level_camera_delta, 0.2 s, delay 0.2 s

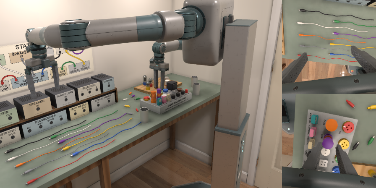R 102 609 1641, 0 100 0, -72 0 69, 41. L -467 435 1156, 0 100 0, 51 0 86, 128. Base. Camera 1577, -1 37 93, 100 3 0

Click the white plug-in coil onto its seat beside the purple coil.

R527486599500500499500 L501500500 B500500500
